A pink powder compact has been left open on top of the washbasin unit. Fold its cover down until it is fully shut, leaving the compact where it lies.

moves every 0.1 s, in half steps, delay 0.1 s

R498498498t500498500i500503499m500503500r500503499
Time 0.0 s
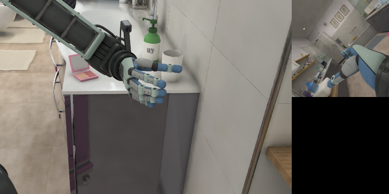C529 R515563383593493464464496407081t513490603i518589604m503590605r489590602l476588586e406512384

Rt499490496i501509496m500515496r498516493l497507495
Rt499486493i502508496r498517492l496505497
Ri502507496m500513496r498516491l496505497
Ri502507496m500508497r498511493l497505496
Ri501507496r499507495
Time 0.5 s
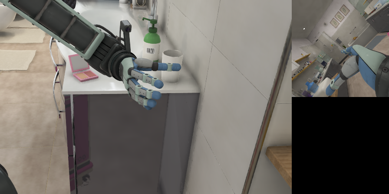C529 R515563383593493464464495407081t512477597i519595602m503605601r487608594l473593583e406512384

Ri501507496m500503499l498505496
Ri500507496l498504496
Ri500507496l498504496
Ri500507496l499504495
Ri501507495
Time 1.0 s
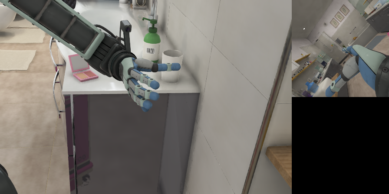C529 R515563383593493464464495407081t512475596i520604597m503609600r487613590l470598578e406512384

Ri501506495l499504495
Ri501506495
Ri500505495
Ri500506495
hold
hold
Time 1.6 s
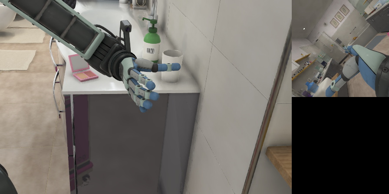C529 R515563383593493464464495407081t512475596i521611592m503609600r487613590l470600576e406512384

R498496498i500501499
hold
R498498498
hold
R498500500502502500500
R489504511510506499500
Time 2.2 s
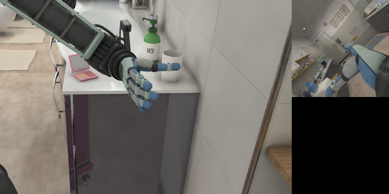C529 R515563383593493464464495407081t511475596i521614589m503609600r487613590l470601575e406512384

R480510522518510500500
R473516534524516500500
R470518541530520501500
R468518543532520503500
R468518543532520505500
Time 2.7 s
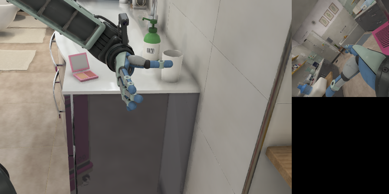C529 R509567390588501452453512413081t511475596i521614589m503609600r487613590l470601575e407512386

R468518545532522505500
R467516547532522505500
R467516547531520507500
R467516547533518507500e501504514
R469516547533520509500
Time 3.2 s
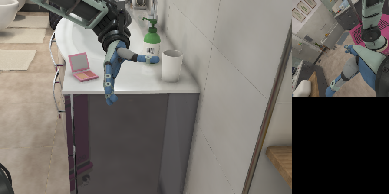C529 R500573403576522439436533431081t511475596i521614589m503609600r487613590l470601575e408514391

R469514547531520509500
R469514549531518511500
R469514551531518511500e505504515
R471512550531520513500e504506518
R471512551531520515500
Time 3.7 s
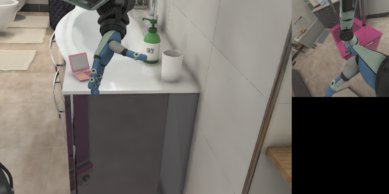C529 R491578417561547437421543456081t511475596i521614589m503609600r487613590l470602574e409515395

R473512554529518515500
R473512556529518515500
R473510556529520517500e510506517
R475510556528520519500e508508521
R474510558528520519500e510508521
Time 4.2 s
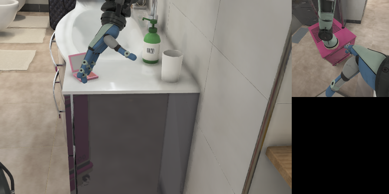C529 R482583432541572444409539483081t511475596i521614589m503609600r487613590l470602574e411516399

R476510558526520519500e512508521
R476508560526520521500e514508523
R476508562526520523500e516510526
R478506564524520522500
R480506564522522522500e528506519
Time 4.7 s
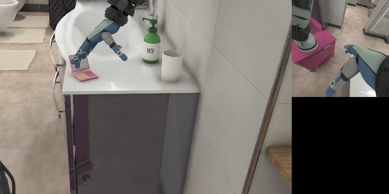C529 R474587450516590458403521509081t511475596i521614589m503609600r487613590l470602574e414519406

R482506565520524524500e541500508
R484504565518524526500e546500504
R484502567518524526500e541504510
R484502567516524524500e537506512
R484502567514526525500
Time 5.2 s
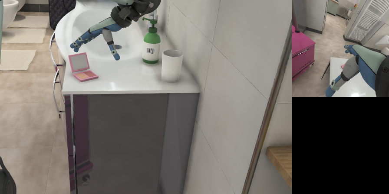C529 R468588469486596475406495532081t511475596i521614589m503609600r487613590l470602574e424520410

R487500569512526525500e530512521
R487500569510526525500e531510517
R490498567510528525500
R490498559506526521500
R493498552502522518500
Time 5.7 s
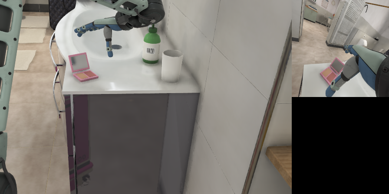C529 R464589489459591491421470553081t511475596i521614589m503609600r487613590l470602574e432523415

R494498542503518514500
R495496528503514510500
hold
R500498502
hold
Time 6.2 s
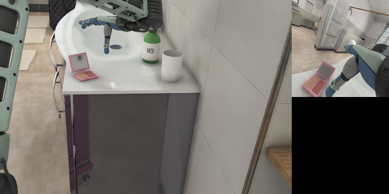C529 R462588500448586499433460563081t511475596i521614589m503609600r487613590l470602574e434525419

hold
R483510486502506500500
R468526475506510503500e478482474
R459542468512514505500e477480468
R457554466514518505500e481480468
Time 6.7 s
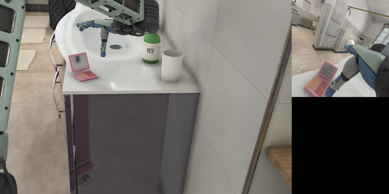C529 R459591497447585503436458565081t511475596i521614589m503609600r487613590l470602574e432523416

R468552473512516505500
R480548482508512503500
R489538491504506502500
R494528495
R498520498
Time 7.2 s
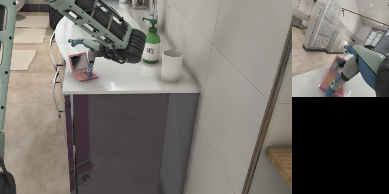C529 R452605492445582517447450568081t511475596i521614589m503609600r487613590l470602574e429521412

R500512498
R500504498
hold
hold
Rm500487505r502487508
Rm500482507r502484510
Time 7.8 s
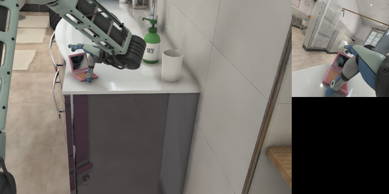C529 R452609492445582517447450568081t511475596i521614589m503609600r487613590l470602574e429522414

Rm500482506r501484509
Rm499482504r500483507
Rm498481502r497482505
Rm497481501r497482504
Rt498500500m498482499r498482502
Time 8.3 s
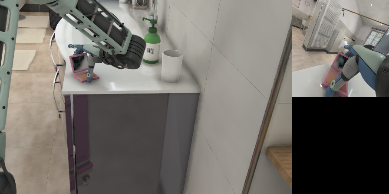C529 R452609492445582517447450568081t512475596i521614589m502584608r487589602l470602574e429522414

Rt492501499m499482498r499482501
Rt491502499m501482497r499482500
Rt491503499m502483497r500482499
Rt498503501m503489498r502483498
Rt505500501r504484496
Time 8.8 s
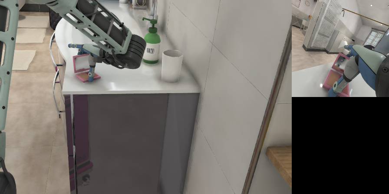C529 R452609492445582517446450568081t505476595i521614589m501561605r485565604l470602574e429522414

Rt507501503m501496499r505485495
Rt504503503m501488498r504488497
Rt499501501m500491500r502488497
Rt492501498m500491500r501490498
Rt489500496m500494500r501490497
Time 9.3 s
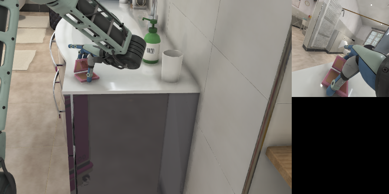C529 R452609492445582517447450568081t510478598i521614589m504549603r490545599l470602574e429522414

Rt490500497m500496500r501491497
Rt498501500r500499499
Rt511502504r500504501
Rt514500504r500506502
Rt510498501
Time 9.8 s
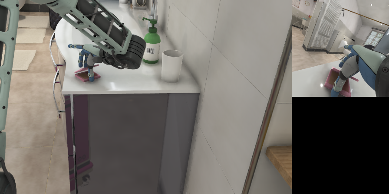C529 R452609492445582517447450568081t502478596i521614589m503544604r490537596l470602574e429522414

Rt503496499
hold
Rt499497498
hold
R500496498498500500500
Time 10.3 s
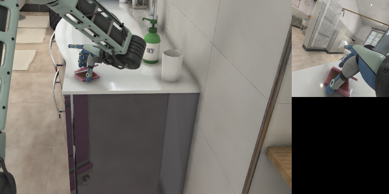C529 R452609492445582517447450568081t512478598i521614589m503544604r491540598l470602574e429522414

R502486496488498497500
R505478492476496496500
R507476487468494497500e490500499
R511478485466492497500
R511484485468492495500
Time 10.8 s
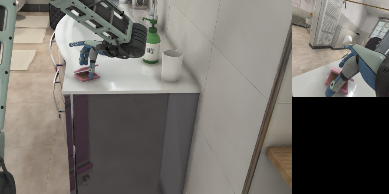C529 R453605489447585499443465574081t511475596i521614589m503544604r491540598l470602574e428522413

R511492485474494496500
R511506487486498499500
R509518487
R507524489
R503522492
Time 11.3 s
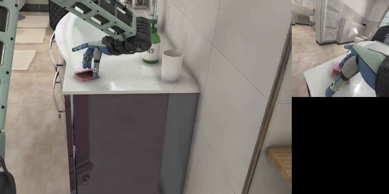C529 R457606486449584484440478577081t511475596i521614589m503544604r491540598l470602574e429523416

R500520496
R500520498
R500520498
R498526498498500500500r499501502e496512520
R498528498r498502503
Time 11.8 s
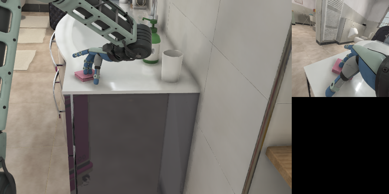C529 R457611485449585485440477576081t511475596i521614589m503544604r491539596l470602574e429525418

Rm500501501r498501503
R502508496m500503502r499501503
R502486496m500504503
R498460496m500504503r500502504
R498444498m500500501r501502502
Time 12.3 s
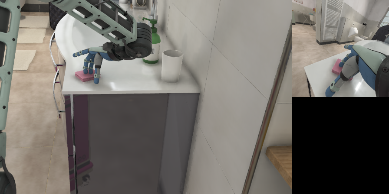C529 R457609485449585484440478577081t511475596i521614589m503546605r490539598l470602574e429525418

R498458498m500498499r501501500
hold
hold
Rm500499499
R498492498t501513506i498483511m500514502r499515504l503493507e494500501
R497466490t501514507i497476515m500541502r499549504l507487511e494490483
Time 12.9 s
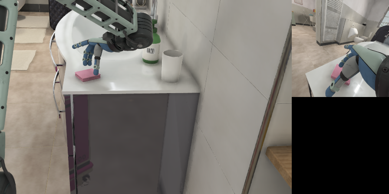C529 R457603485449584484440478577081t511475596i521614589m504544604r491541598l470602574e429522414

R494438479e496476457
R493424465i499488506e498466436
R490424455m500514497l501497502e497464425
R488438453i500498501r500503499
R488454457
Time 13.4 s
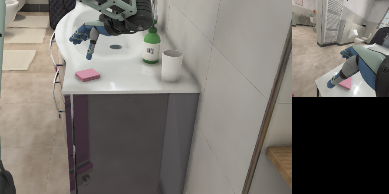C529 R455586477449585484440478577081t512489603i518590604m503587606r489589602l476589585e428516401

R491470467
R492480475
R495488485
hold
hold
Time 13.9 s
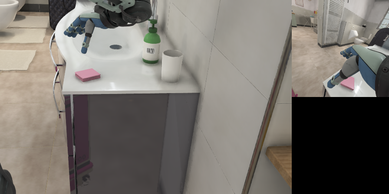C529 R454580470449584484440478577081t512489603i518589604m503590605r489590602l476588586e429511389

hold
hold
hold
hold
hold
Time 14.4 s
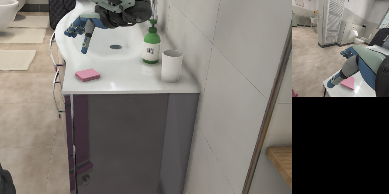C529 R454580470449584484440478577081t512489603i518589604m503590605r489590602l476588586e429511389

hold
hold
hold
hold
hold
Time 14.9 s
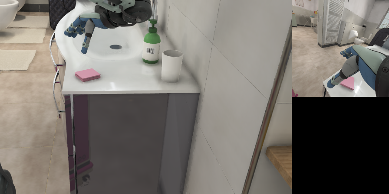C529 R454580470449584484440478577081t512489603i518589604m503590605r489590602l476588586e429511389

done
